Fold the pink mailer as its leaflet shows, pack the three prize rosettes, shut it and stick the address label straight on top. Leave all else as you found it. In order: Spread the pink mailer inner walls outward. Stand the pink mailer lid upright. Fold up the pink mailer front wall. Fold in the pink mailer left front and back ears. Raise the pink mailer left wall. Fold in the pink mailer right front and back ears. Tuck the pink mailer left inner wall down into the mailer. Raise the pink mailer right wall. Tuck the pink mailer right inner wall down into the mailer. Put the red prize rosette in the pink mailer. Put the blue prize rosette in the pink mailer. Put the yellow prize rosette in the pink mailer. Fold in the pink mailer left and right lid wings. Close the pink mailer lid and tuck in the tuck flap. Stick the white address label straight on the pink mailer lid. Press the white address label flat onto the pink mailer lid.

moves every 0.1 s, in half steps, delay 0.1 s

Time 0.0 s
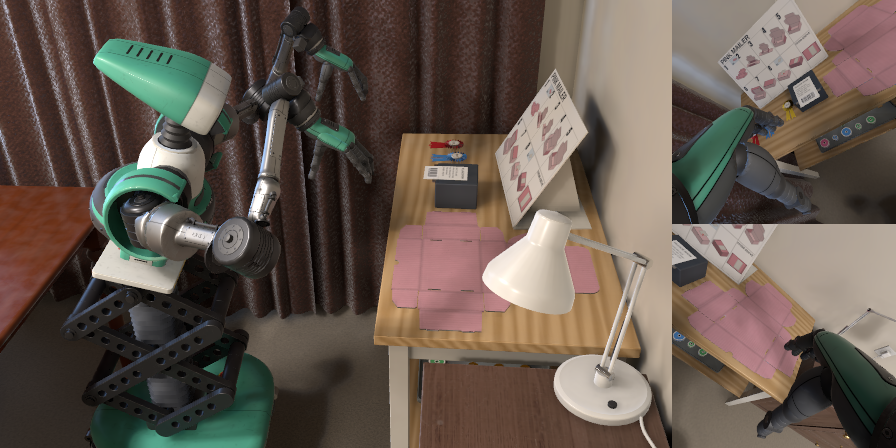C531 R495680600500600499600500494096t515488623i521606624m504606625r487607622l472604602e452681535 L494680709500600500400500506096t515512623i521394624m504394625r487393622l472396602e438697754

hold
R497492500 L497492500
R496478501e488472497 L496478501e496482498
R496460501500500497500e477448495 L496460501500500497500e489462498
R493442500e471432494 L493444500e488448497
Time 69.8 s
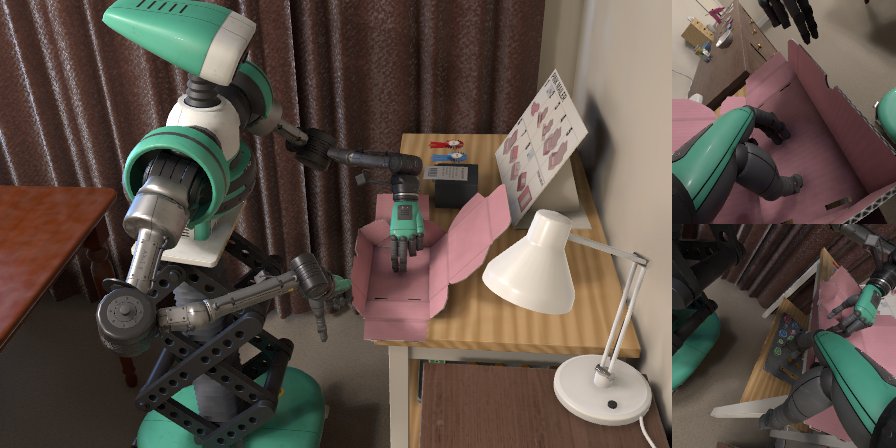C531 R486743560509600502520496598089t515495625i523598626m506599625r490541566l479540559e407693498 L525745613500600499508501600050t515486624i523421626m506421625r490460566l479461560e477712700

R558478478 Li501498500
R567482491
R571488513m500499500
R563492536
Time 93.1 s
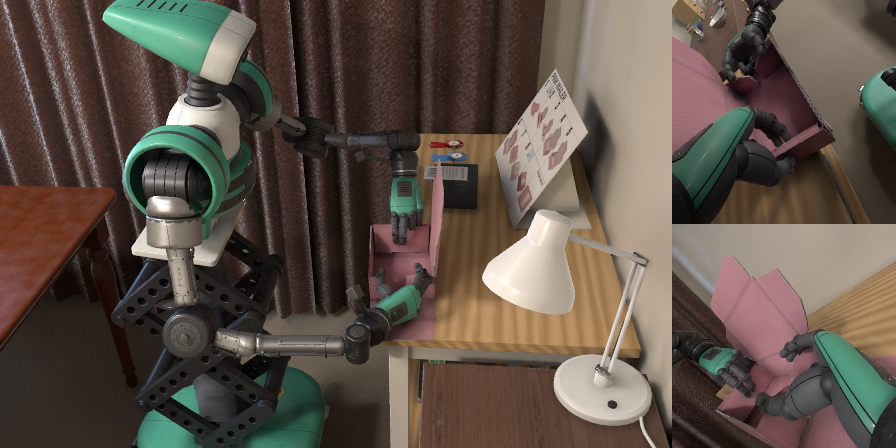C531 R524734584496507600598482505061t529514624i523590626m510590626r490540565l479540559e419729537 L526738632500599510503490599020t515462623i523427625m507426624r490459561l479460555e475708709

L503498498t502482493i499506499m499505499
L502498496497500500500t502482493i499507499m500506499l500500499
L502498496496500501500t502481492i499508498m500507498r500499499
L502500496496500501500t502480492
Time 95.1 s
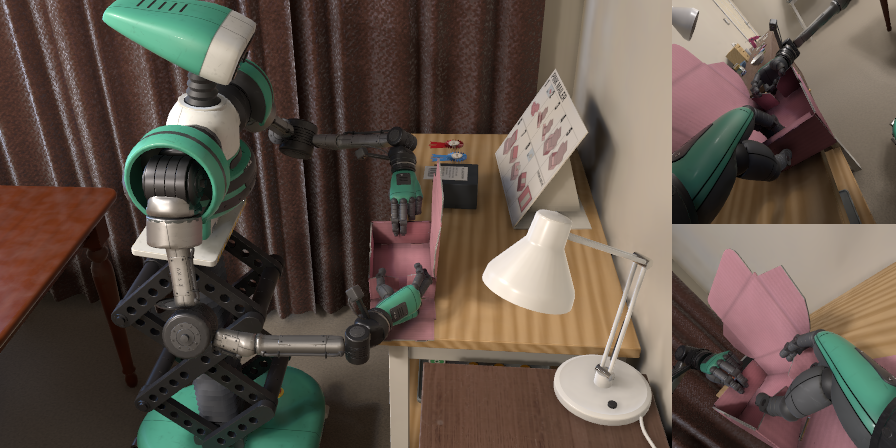C531 R524734584496507600598482505061t529514624i523590626m510591625r490540565l479540559e419729537 L527736634500597477503523597003t516451621i523433624m506432623r490457557l479458551e464711715

hold
L502500496498500501500
L502500496496500501500
hold
L502500496496500501500
L502500496494498502500
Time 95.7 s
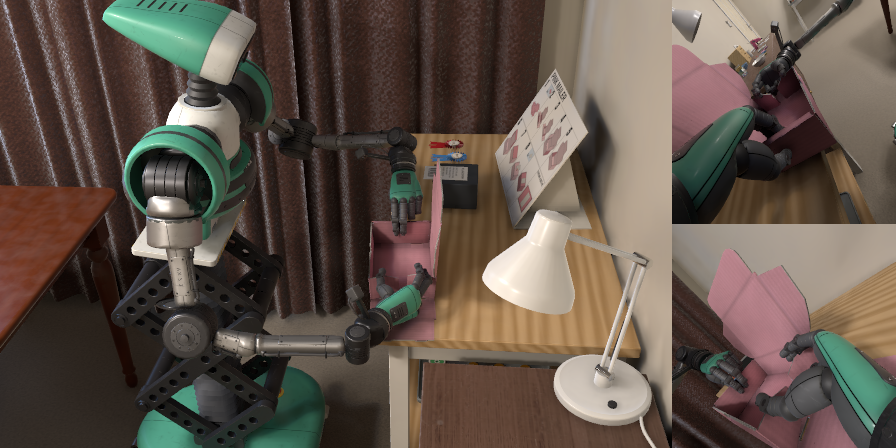C531 R524734584496507600598482505061t529514624i523590626m510591625r490540565l479540559e419729537 L527736634499597475503525597003t516451621i523433624m506432624r490457556l478458551e464712715

L502500496493498500500t503476486i499516495m499514494r499500499
hold
L502498496496500501500
hold
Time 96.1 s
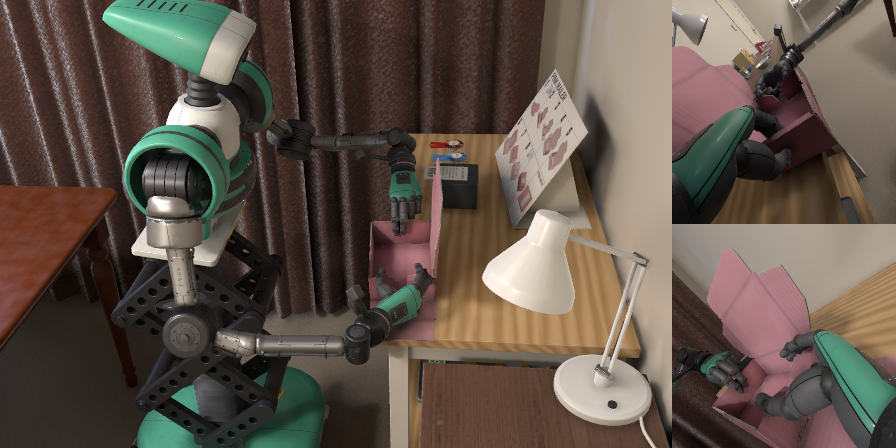C531 R524734584496507600598482505061t529514624i523590626m510591625r490540565l479540559e419729537 L527736634500596472502528596003t515451621i524433624m506432624r490457556l478458551e463712715

L502500496
hold
hold
L502506496512500499500t502479489i498514495m500513494
L503512493522502499500t501487494i498510497m500509496
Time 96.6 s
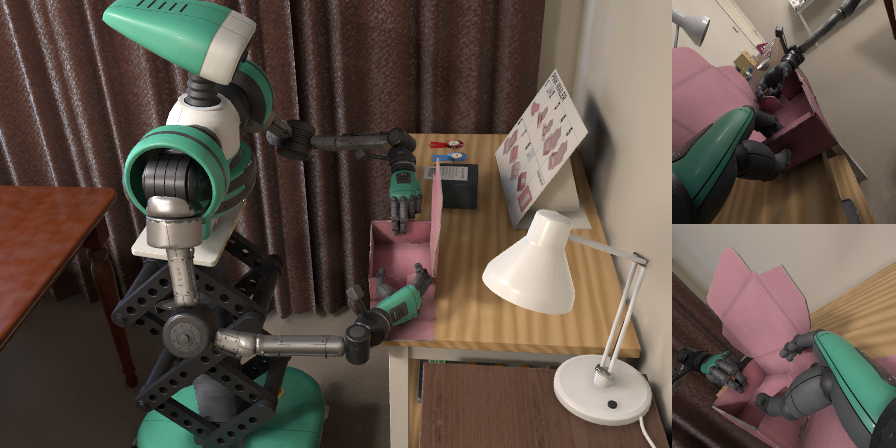C531 R524734584496507600598482505061t529514624i523590626m510591625r490540565l479540559e419729537 L527736634499596471502530596003t515451621i524433624m506432624r490457556l478458551e463712715

L501516492529502499500t501492497i499507498m500506498
L501518492530500501500t500494498i499505498m500504498
L501518492530500501500t500495498i500504499m500502499
L501516492527500500500t500495498i500502499m500501499
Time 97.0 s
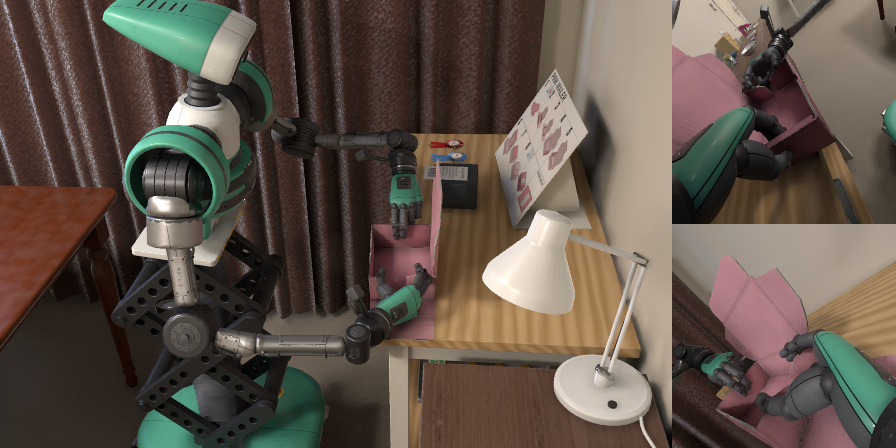C531 R524734584496507600598482505061t529514624i523590626m510590626r490540565l479540559e419729537 L527739634500599487503513599005t515454622i523434624m506433623r490457556l478458551e467710714

L501518494517500500500t500496499i500501500m500500501
L500516497508500501500m500499501
Li500499500
Lt501493498i500501500m500501500
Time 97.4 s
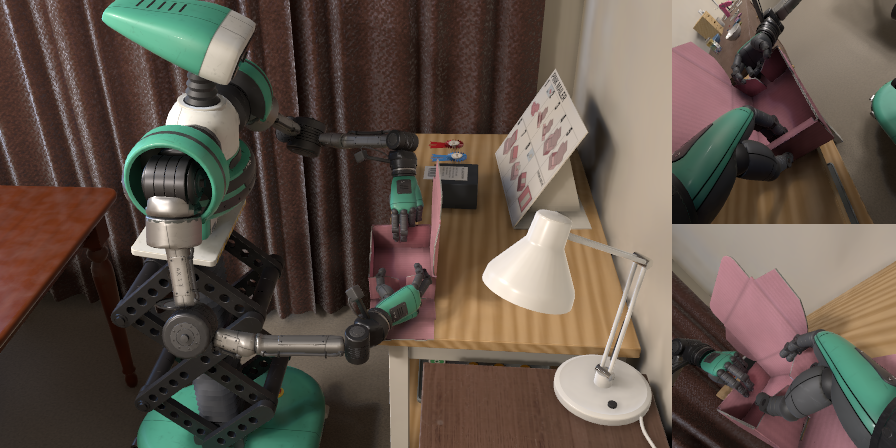C531 R524734584496507600598482505061t529514624i523590626m510590626r490540565l479540559e419729537 L527739634501600499503501600007t515455623i523434624m506433624r490457555l478458551e470709713

R499524498 Lm500501500
Lt501494498
R499516498t486504499i500489499m496489499 L500510497t500497499i500501500
R500502500497500502500t488515498i500484499m496484498r500501498l500500498 L499504498501500502500t500500499i500499500m500499500
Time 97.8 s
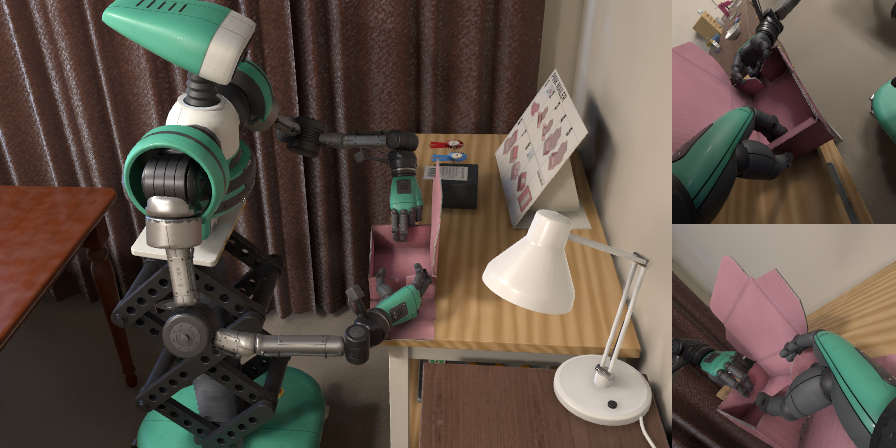C531 R524734584496507600598482505061t529514624i523590626m510590625r490540565l479540559e419729537 L527739634501600499503501600006t515455623i523434624m506433624r490457556l478458551e470709713

R502490499t489525495i499482498m496480497r500500497 L499498498t500501500
R500482500t492513497i499492499m497489498l501500497 L502494499t500501500i500498500m500498500
R498482501t495499500i500501500m499498500r500500497 L502492499t500502500i500497500m500497500
R498488501t497482503i501505501m500504502r500500502l500499503 Lt500502500i500496500m500496500
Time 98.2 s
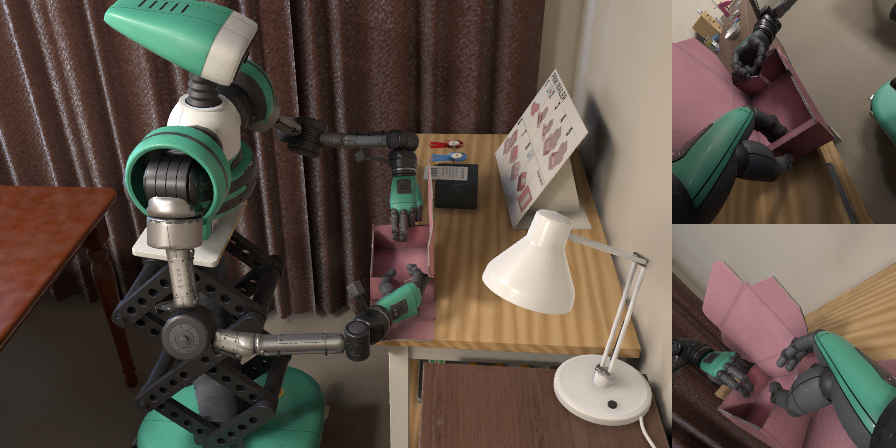C531 R524732584496509600598483505021t518535621i523571624m506572623r490540562l479540556e418729536 L527739633501600499503501600010t514457623i523433624m506432624r490457556l478458551e471709713

Rt498479503i501510501m500510502l500499503 Lt500510501i500494501m500495501r500502503l500502502
R500500500t499483502i501509501m500509502r500499503l500500502 L500500500t500515501r501503504l500501502
R500502500i500506500m500506501r500500502l500500501 Lt501513501i500498501m500499501r500502506l501502505
Rm500502500 Lt501508500i500501500m500502500l501501503
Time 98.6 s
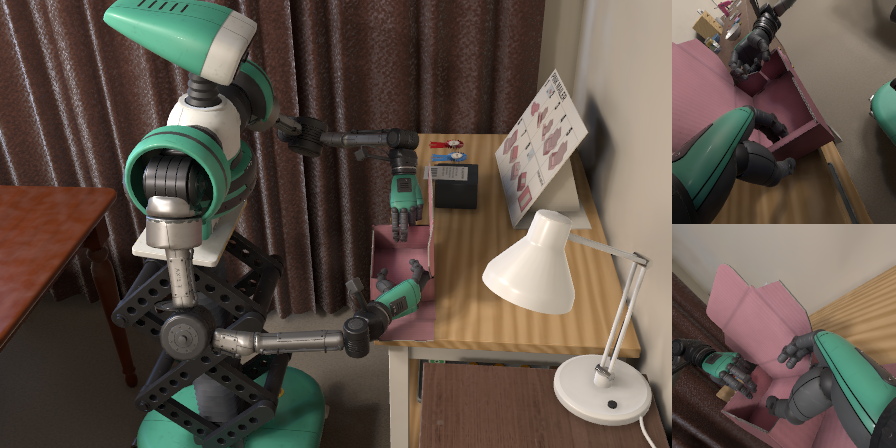C531 R524731584496509600598483505052t515514624i524581626m506581625r491540564l479539558e418729536 L527738633501600499503501600025t514466624i523427625m506426625r490459558l478459552e471709713

Rl500500501 Li500503500m500503500r500500502
Lt500502500i500504500m500504500r500500502l500500502
R500498500 Li500504500r500500502
R500490500502500499500t499500500 L498498501r500500502
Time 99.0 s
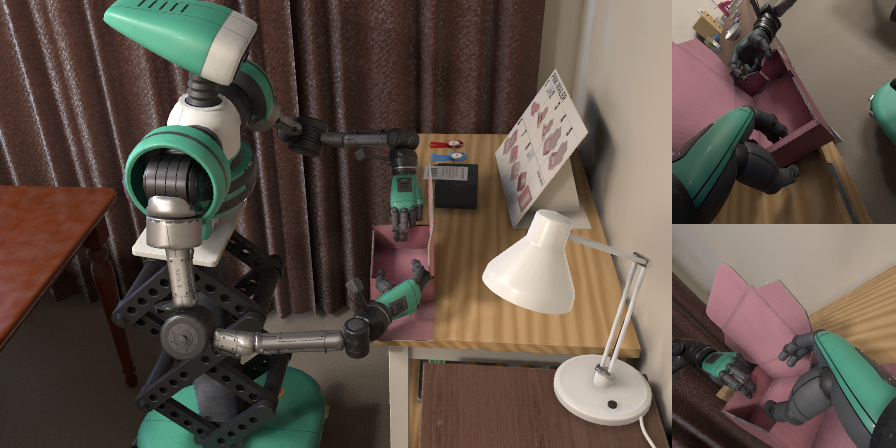C531 R524731584496508600598483505057t516511624i524583625m506582625r491540565l479539559e418729536 L527738633501600500503500600030t515474624i523429625m506429625r490460563l479460556e471709713

R498486501m500501500 L498496501499500498500r500500502l500500502
R498490501502500499500 L498496501r500500502
hold
Ll501500501
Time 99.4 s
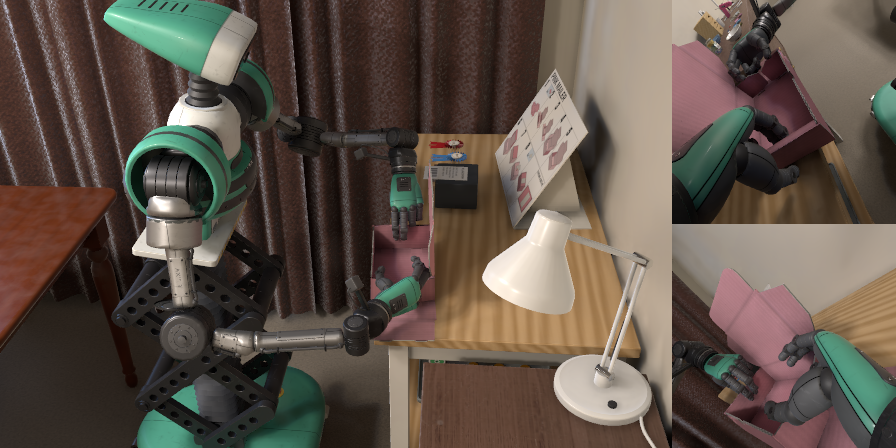C531 R523729584496508600598482505057t515511624i523583625m506583625r491540565l479539559e418729536 L527737633501600499503501600029t515475625i523432625m506431625r490460565l478460559e471709713

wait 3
R498498501
L496498501
R497498500
hold
